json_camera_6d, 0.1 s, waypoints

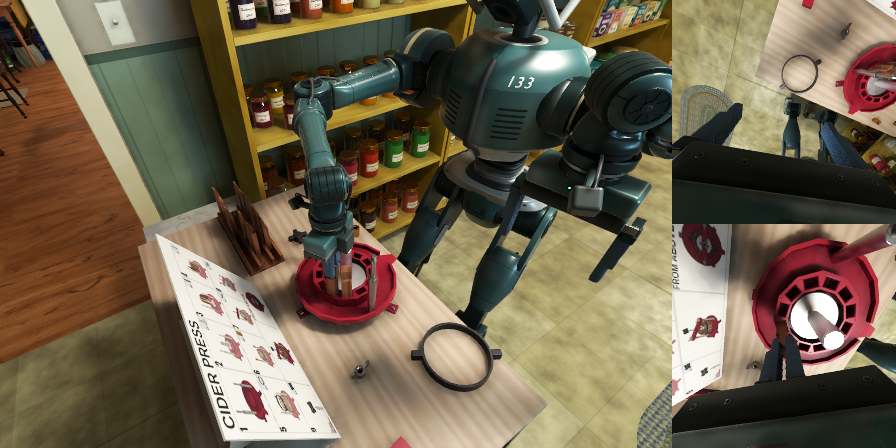R -9 92 711, 4 75 66, 48 -59 65, 6. L 289 31 468, 3 75 66, -67 -47 57, 110. Base. Camera 1438, -4 -75 -66
{"right": {"position": [-0.009, 0.092, 0.711], "rotation": [-0.878, -0.290, 0.382, 0.478, -0.595, 0.646], "gripper": 0.006}, "left": {"position": [0.289, 0.031, 0.468], "rotation": [-0.737, 0.465, -0.489, -0.675, -0.470, 0.569], "gripper": 0.110}, "base": [0.000, 0.000, 0.000]}

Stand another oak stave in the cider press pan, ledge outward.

{"right": {"position": [-0.009, 0.093, 0.711], "rotation": [-0.878, -0.290, 0.382, 0.478, -0.595, 0.646], "gripper": 0.025}, "left": {"position": [0.288, 0.031, 0.468], "rotation": [-0.737, 0.465, -0.490, -0.675, -0.470, 0.569], "gripper": 0.110}, "base": [0.000, 0.000, 0.000]}
